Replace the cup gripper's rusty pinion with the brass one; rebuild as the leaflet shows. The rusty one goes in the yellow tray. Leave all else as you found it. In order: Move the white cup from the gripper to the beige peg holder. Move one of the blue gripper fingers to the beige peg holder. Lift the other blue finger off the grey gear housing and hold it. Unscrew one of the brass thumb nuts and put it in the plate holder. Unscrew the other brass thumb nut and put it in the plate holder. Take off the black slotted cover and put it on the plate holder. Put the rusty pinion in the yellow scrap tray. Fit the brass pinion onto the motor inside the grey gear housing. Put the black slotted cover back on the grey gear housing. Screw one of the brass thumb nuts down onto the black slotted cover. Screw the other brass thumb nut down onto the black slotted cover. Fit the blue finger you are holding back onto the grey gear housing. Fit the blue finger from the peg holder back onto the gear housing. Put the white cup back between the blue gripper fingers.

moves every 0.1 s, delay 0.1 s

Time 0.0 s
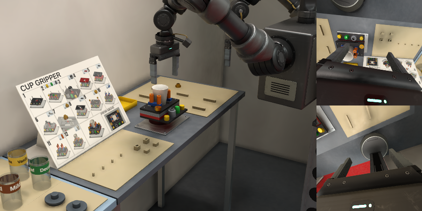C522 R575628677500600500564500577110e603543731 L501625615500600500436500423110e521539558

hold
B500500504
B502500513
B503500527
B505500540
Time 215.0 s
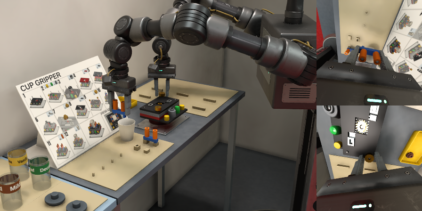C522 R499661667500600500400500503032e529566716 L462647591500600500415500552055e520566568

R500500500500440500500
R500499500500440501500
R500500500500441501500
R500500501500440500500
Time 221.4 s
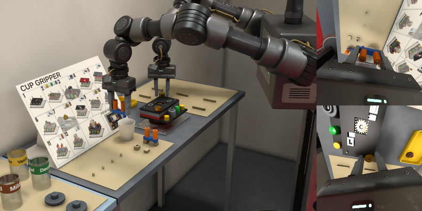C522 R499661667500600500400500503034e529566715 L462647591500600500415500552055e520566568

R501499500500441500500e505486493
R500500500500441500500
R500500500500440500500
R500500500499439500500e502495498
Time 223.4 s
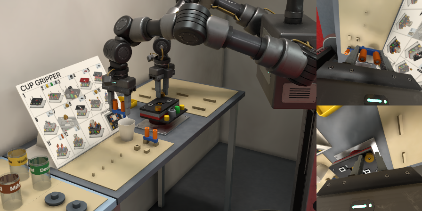C522 R499661667500600500560500580034e532558711 L462647591500600500415500552055e520566568

R500500500500491500500
R500499500500516500500
R500500500500539500500
R500500500500553500500
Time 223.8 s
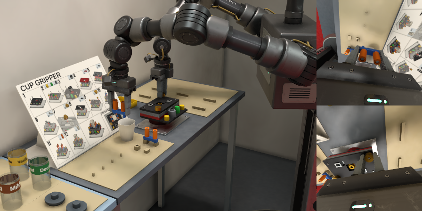C522 R500661667500600500557500582023e532557710 L462647591500600500415500552055e520566568

R500500500500559500500
R500500500500559500500
R500500501500560500500
R500500501500560500500
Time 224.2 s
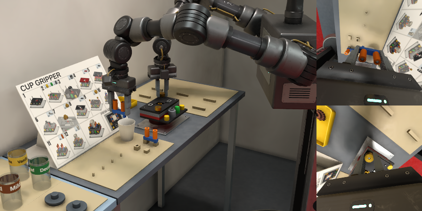C522 R499661667500600500599500517023e530562713 L462647591500600500415500552055e520566568

R500500501500561500500
R500500501500561500500
R500500500500560500500
R500500500500560500500
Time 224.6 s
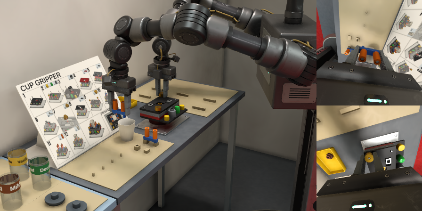C522 R499661667500600500579500438023e529567716 L462647591500600500415500552055e520566568

R500500500500560500500e498509505
R501500500500559500500e500502502
R501500500500551500500e501498500
R501500500500541500500
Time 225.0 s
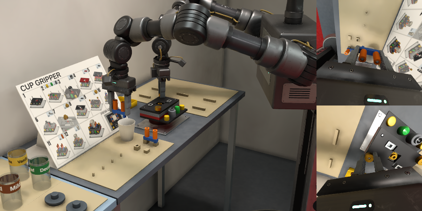C522 R499661667500600500510500401023e528571717 L462647591500600500415500552055e520566568

R501500500500537500500
R501500500500535500500e499504502
R501500500500535500500e501496499
R501500500500534500500
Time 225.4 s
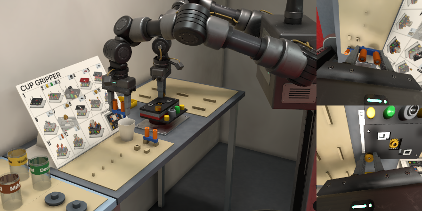C522 R499661667500600500461500408023e528572718 L462647591500600500415500552055e520566568

R501500500500527500500
R500500500500499500500
hold
hold
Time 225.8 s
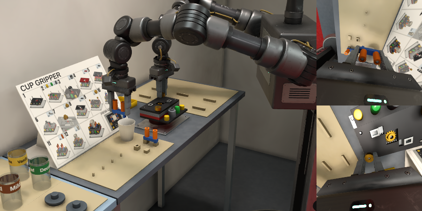C522 R499661667500600500444500417023e528571718 L462647591500600500415500552055e520566568

hold
hold
R500500500500499500512
hold
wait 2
